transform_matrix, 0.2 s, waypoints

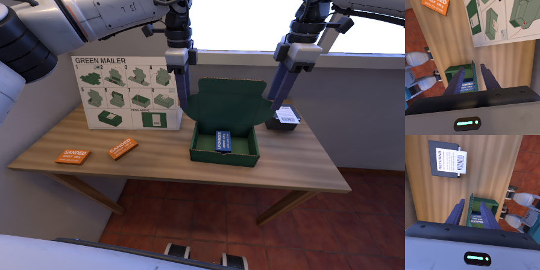R 561 -165 998, -1 0 -100, -100 -3 1, 48. L 555 130 980, 0 0 -100, 100 2 0, 50. Base. Head 8 47. Camera 149 11 1245, 67 10 -73, 14 -99 0
right matrix: 0.030 -1.000 -0.006 0.561 -1.000 -0.030 0.002 -0.165 -0.002 0.006 -1.000 0.998; gripper: 0.048
left matrix: -0.024 1.000 0.001 0.555 1.000 0.024 0.002 0.130 0.002 0.001 -1.000 0.980; gripper: 0.050
base: 0.000 0.000 0.000
head: 0.141 0.820

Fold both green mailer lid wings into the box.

right matrix: 0.027 -1.000 0.003 0.563 -1.000 -0.027 -0.001 -0.166 0.001 -0.003 -1.000 0.979
left matrix: -0.024 1.000 0.000 0.555 1.000 0.024 0.002 0.130 0.002 0.001 -1.000 0.980
